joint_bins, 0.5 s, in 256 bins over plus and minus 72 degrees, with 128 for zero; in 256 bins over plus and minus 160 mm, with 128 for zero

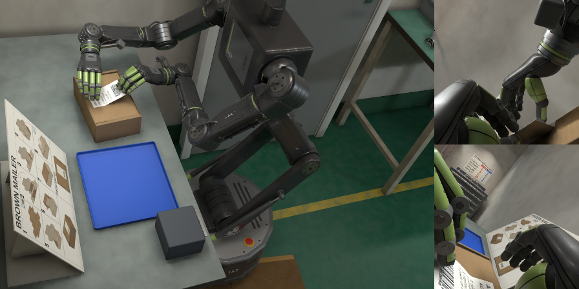R joints 34 27 -19 80 103 -73 -69, 518 -129 916, 12 63 -77, 13 76 64, 43, tips 15 19 124, 21 78 126, 4 78 125, -12 78 122, -27 81 109. L joints 36 -12 -92 83 117 106 -96, 426 -155 920, 86 19 -47, -47 -7 -88, 2, tips 17 -37 124, 22 -53 125, 4 -54 125, -12 -49 120, -27 -52 110. Torso joints 409. Base. Camera 776 1086 2112, -36 -58 -73, -92 34 19

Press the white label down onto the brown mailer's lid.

128 128 128 128 128 128 128 179 128 127 128 128 128 128 128 128 128 128 128 128 128 128 128 128 128 128 128 128 128 128 60 127 138 128 127 120 128 128 120 128 128 115 129 128 116 128 128 128 128 128
